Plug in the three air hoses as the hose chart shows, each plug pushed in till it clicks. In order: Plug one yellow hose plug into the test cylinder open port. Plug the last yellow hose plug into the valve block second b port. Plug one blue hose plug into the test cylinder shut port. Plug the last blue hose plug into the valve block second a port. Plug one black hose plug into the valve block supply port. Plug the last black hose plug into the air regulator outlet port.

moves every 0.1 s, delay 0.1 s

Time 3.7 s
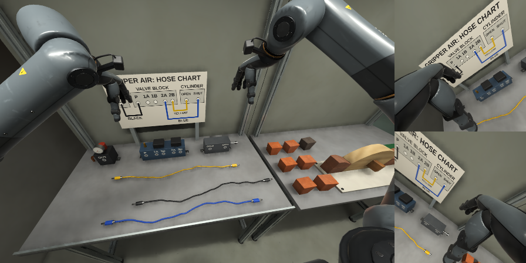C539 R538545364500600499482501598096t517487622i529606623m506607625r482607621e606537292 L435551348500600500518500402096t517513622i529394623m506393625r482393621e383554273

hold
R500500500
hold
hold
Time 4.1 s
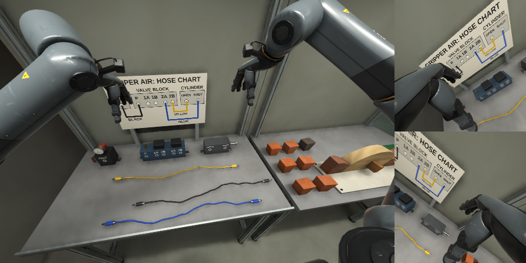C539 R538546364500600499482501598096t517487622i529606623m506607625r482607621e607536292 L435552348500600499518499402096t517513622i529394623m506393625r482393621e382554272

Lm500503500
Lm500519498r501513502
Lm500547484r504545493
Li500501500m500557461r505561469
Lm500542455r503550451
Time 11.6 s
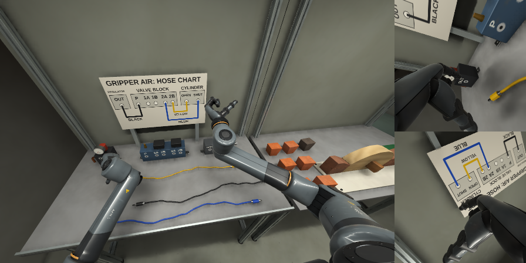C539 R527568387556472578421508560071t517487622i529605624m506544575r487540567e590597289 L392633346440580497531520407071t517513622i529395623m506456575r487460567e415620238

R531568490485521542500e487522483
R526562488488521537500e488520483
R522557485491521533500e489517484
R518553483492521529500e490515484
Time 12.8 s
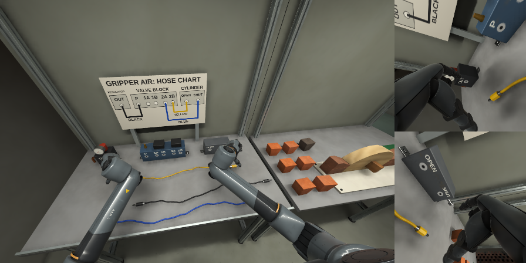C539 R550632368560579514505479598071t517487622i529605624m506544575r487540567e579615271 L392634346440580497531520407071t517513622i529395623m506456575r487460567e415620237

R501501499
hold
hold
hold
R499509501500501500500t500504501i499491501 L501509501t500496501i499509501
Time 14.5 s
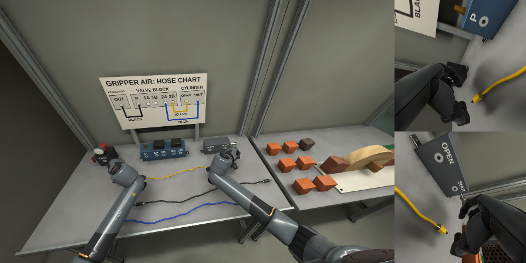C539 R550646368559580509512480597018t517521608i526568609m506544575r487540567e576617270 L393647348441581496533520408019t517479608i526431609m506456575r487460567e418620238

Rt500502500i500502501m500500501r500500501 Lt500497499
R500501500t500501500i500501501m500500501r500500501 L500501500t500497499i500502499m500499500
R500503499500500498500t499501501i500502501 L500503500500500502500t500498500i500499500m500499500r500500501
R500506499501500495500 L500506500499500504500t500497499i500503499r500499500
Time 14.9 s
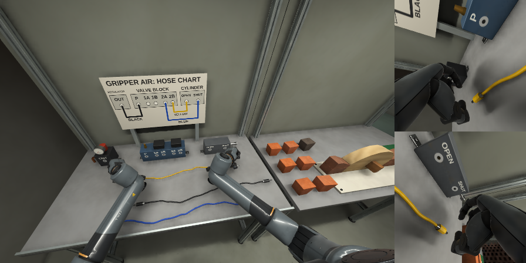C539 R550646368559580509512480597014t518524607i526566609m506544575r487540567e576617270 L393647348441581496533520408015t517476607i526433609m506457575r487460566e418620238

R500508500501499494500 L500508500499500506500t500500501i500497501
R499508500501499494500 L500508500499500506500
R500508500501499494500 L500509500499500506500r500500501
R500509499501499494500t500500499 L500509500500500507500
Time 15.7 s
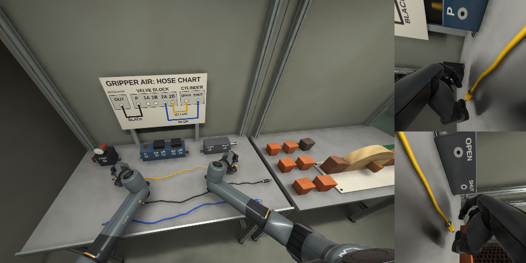C539 R551652368571569512506476597014t517525607i526567609m506544575r487540567e574617271 L393653347428569494530523407015t517475608i526432609m506456575r487459567e418620239

R500508500 L500508500
R500508500 L501507500
R500506500 L500506500
R500505500 L500505500
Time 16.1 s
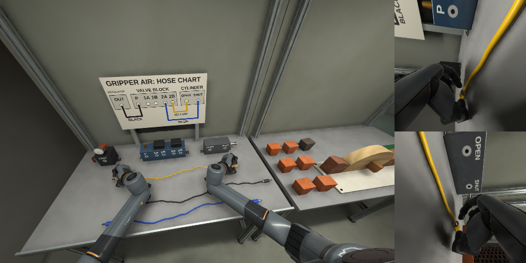C539 R551656368573568512506476597014t517525607i526567609m506544575r487540567e573617271 L393657348426567493530524408015t518475607i526432609m506456575r487459567e418620240

R500504500 L500504500
Lt500500501
R500501500
hold
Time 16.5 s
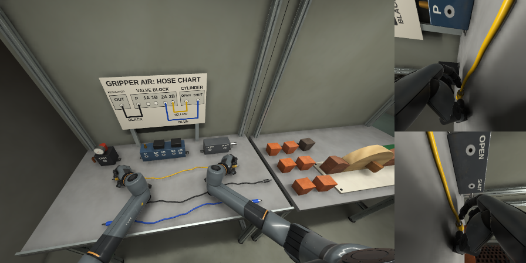C539 R551658368573568512506476597014t517525607i526567609m506544575r487540567e573617271 L393658348426567493530524408014t516474607i526432609m506456575r487459567e418620240

R500500500500500499500 Lt502501501
hold
Rt501503501i500496500 Lt502498501i500503500
Rt501504501i500495500 L500502499t501496500i499505500
R499500501t500504500i499495500 L501502499
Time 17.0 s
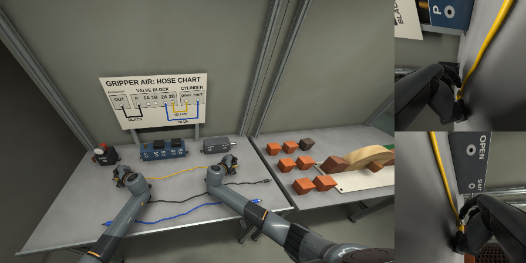C539 R551658368573567512506476597013t517525607i526567609m506544575r487540567e573617271 L393658348426567493530524408014t516474607i526433609m506456575r487459567e418620240

Rt500503500i499495500 Li499505500
Rt500502500i500495500 L500501500t501498500i499505500
Rt500502500i499495500 Li499505500
Rt500502500i499494500 Lt501498500i499505500
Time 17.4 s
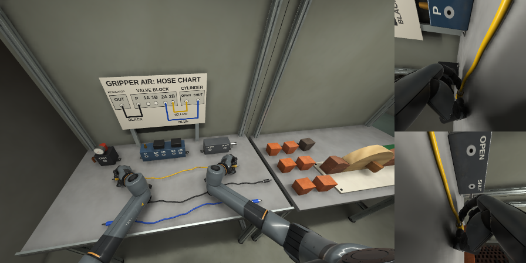C539 R551658368573567512506476597006t517530608i525560609m506544575r487540567e573617271 L393658347426567493530523408007t516470607i525439609m506456575r487459567e419620240

Rt501501498i500497498 Lt501497500i500503500
Rt501508496i499492494m500500497r500500497 Lt501498499i500503498r500500499
Rt502515492i499487490 Lt502492496i500509494m500501497r500500497
Rt502516493i499486491m500500497r500500497 Lt503486493i499514491
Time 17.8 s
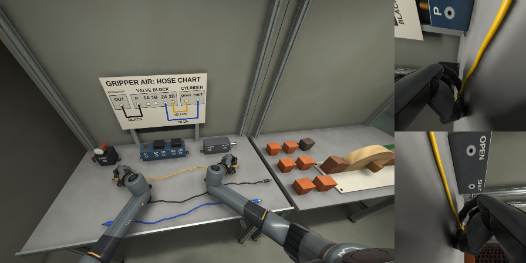C539 R551658368573567512506476597004t517530607i525557609m506544574r487540566e572617271 L393658348426567493530524408004t517469608i525441609m506456575r487459567e419620240

R500500500t503517493i499484490m500500497r500500497 Lt503486493i499514491m500500497r500500497
Rm500500497r500500497 Lt503485494i499516491m500500497r500500497
Rt504516493m500500497r500500497 Lm500500497r500500497
R500497500m500500497r500500497 L500498499m500500497r500500497
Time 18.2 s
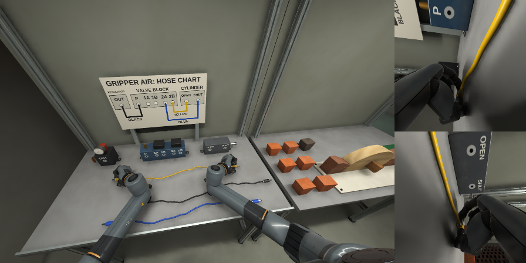C539 R551658368573567512506476597002t516532607i525557610m506544570r487540562e572617271 L393658347426567493530524408002t516468606i525442609m506456571r487459563e419620240

R500486500e505497502 L500487499i499516490m500500497r500500497
R499475500500499500500m500500497r500501497e508496502 L502476501500502500500t504488495i499514491m500500497
R495475500500493500500e512496499 L512474503500507500500t503492497i499510494m500500497r500499497
R492481499499488500500m500500497 L521480503499511500500t503495498i500508495m500500497
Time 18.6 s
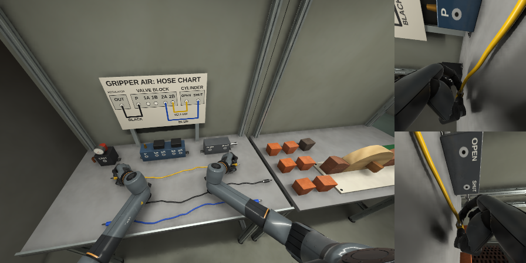C539 R551652368573567513505476597002t516532607i525557610m506544567r487541559e575616272 L394653347426567494529524407002t516468607i525442610m506456567r487459560e418620239

R491488500499485500500m500501498r500501499 L528487504499515500500r500499498
R489494501499483500500 L531493506499517500500m500499498r500499498e493498492
R488496501499482500500 L532495506499517500500t502494498r500499499e492498494
R489496501499482500500 L532496506499517500500
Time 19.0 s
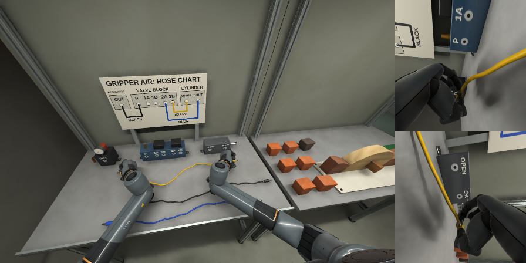C539 R546647369569567528484477596003t516532607i525557610m506545564r487542557e581614270 L405647350427567509509522403003t516468607i525443609m506456564r487458557e416620236

R489496501499482500500 L532496506499518499500
R489496500499482501500 L531496506499518499500t502493498
R489496501499482501500 L531496506500517499500t502491497i499510494
R490496501499482500500 L531495506500517499500t502489496i499511493
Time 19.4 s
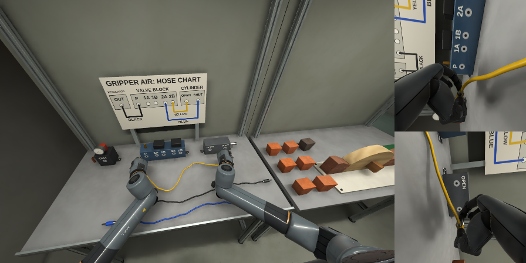C539 R541645369560567543461478590003t516532607i525557610m506545564r487542557e590610267 L417645353431568524486521403003t516468607i525443609m506455563r486457556e414619234

R490496501499483500500 L531495506499518500500t502491497i499510494
R490496501499483500500 L530496506499518500500t502493498i499509495
R489496501498482500500e518482504 L530496506499517499500t503492497i499510494
R489496501498482500500i499483488m500500499r500501499e517481506 L531495506499517499500t503490496i499512492
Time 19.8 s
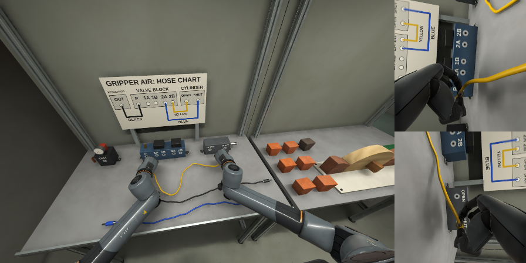C539 R535643370545568557437479575003t516532607i525557610m506545564r487542557e597605267 L433643356441568543458520411003t516468607i525443609m506455563r486457556e410618234

R490495502499482501500e515482505 L531495507499517499500t503488495i499513491
R490496502499482501500e514482506 L530496507499517499500t504487494i499514490
R489495502499482500500 L530495507499518499500t504485494i499516489
R489495502499482500500 L530495506499518499500
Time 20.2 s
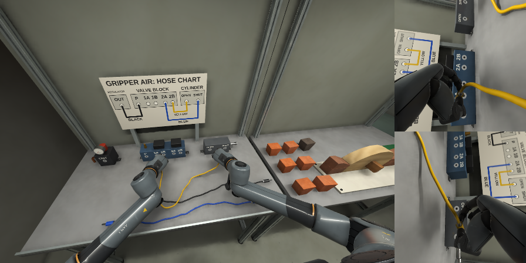C539 R530641371528569566419481555003t516532607i525557610m506545563r486543556e603597270 L447641360454569555437519424003t515468607i525443609m506455563r486457556e406615239

R490496503499482500500 L530495506499517499500
R490496503498482500500 L530495507499517499500
R490496503498483501500 L529496508499518499500
R491496503499483501500 L528496507499517499500
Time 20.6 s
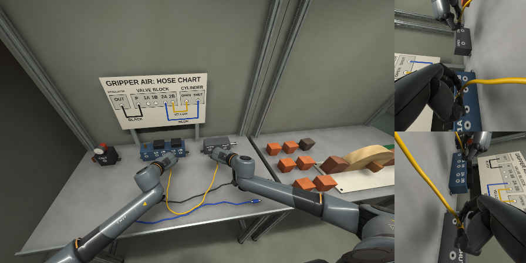C539 R525639372510570571407482531003t516532607i525557610m506545563r486543556e607588275 L461639363470570565420518443002t515468607i525443609m506455563r486457556e402610247

R492496502499485500500t505515494 L525496506499515499500
R493496502499488500500 L521496505499512499500
R495498501499490500500 L516497504499509499500
R497498501499493500500 L511498502499507500500t504488495i499514490
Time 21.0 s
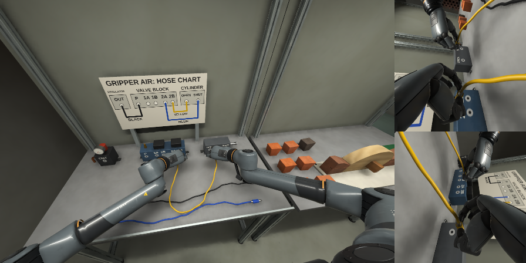C539 R520637373494571570402481510003t517531607i525557610m506545563r486543556e609580281 L472638366486571569409518463002t515468607i525443609m506455563r486457556e398603257

L505499501t504490496i499513491
R500500500500499500500 Lt503494498i499509494m500500499r500499499
R500500499 Lt503495499i499508495
hold
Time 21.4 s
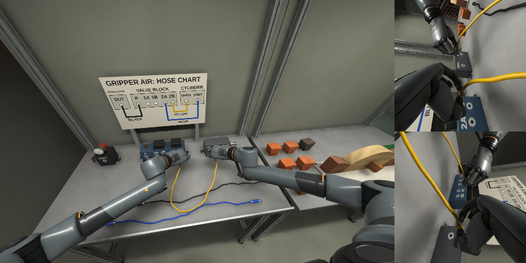C539 R519637373489571569402481504003t517531607i525557610m506545563r486543556e609577283 L475638367490572569407518468003t515468607i525443609m506455563r486457556e398600260

hold
R500502501 L500501500
R498510503500499500500 L500510503500501500500
R497519506501498501500 L499521506500502500500
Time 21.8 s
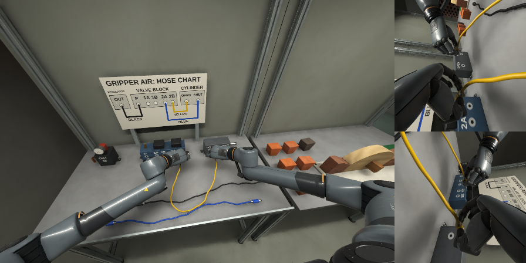C539 R519637374489571570402481504003t517531607i525557610m506545563r486543556e609577283 L475638367490572569407518468003t516469607i525443609m506455562r486456556e398600260

R496525509501497501500 L499526509501503500500
R496525511501497501500 L499525511501503500500
R496515513 L499516513
R498506513 L498506513
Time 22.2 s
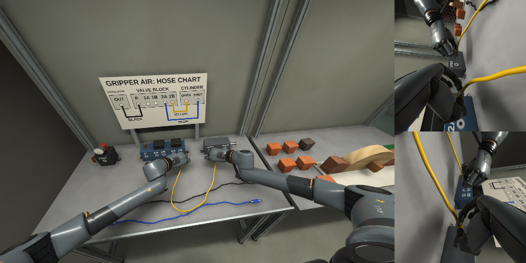C539 R518646377486570570402480500003t517531607i525557610m506545563r486543556e603585284 L475648371493571570406518472003t516469607i525443609m506455562r486456556e401602262

R499500510 L498500510t502492497i499510494m500500501r500501501
R499499507 L499499507t502494498i499508495
R499499505 L499500505
R499500505 L499500505
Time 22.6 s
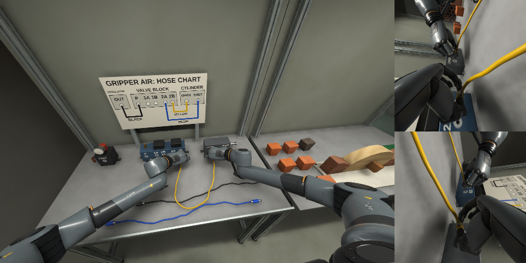C539 R517648382485570570402480499003t517531607i525557610m506545563r486543556e601586287 L475649375493571570406518472003t516469607i525443609m506455563r486457556e403601266

R499500505 L499500505
R499500505 L500500504
R500499504 L500500504
R500500504 L500499504
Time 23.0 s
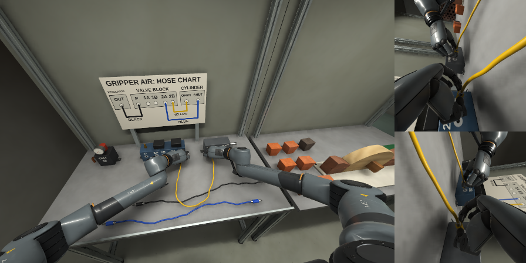C539 R516648384485570570402480499003t517531607i525557610m506545563r486543556e599586289 L474649377493571570406518472003t516469607i525443609m506455563r486457556e403600267

hold
hold
hold
R500500502t505521490i499479483 L499500502t502490497i499511493
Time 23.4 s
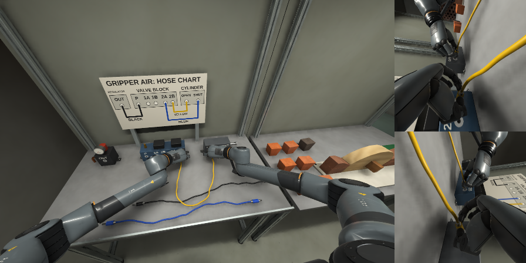C539 R516648385485570570402480499003t517531608i525557610m506545563r486543556e599586290 L474649379493571570406518472003t517469607i525443609m506455563r486457556e404600268

R500500503t505522489i499478482 L499500503t502487495i499514491
R500501505t505524488i498476481 L499500505t503484493i499516489
R499501507 L499500507t503482492i498518487
R499501509 L498501509t504480490i499519485
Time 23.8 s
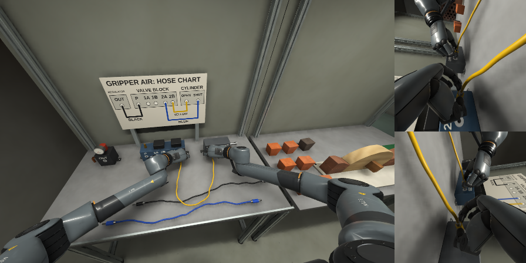C539 R516648386485570570402480499003t517531608i525557610m506545563r486543556e598586291 L474649379493571570406518472003t517469607i525443609m506455563r486457556e404599269

R499501511 L497501510t504478488i498521483
R499501509 L498501509
R500501510 L497501509t505478489
R500502512 L497501512
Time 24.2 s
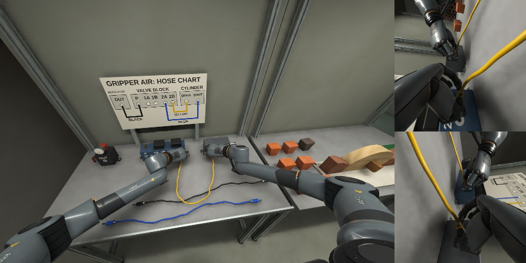C539 R516648388485570570402480499003t517531608i525556610m506545563r486543556e597586293 L474649381493571570406518472003t516468607i525443609m506455563r486457556e404599271

R500502514 L497501514
R500502516 L496501515
R500502517t504525487i498477483 L496502516t505478488i499521484
hold
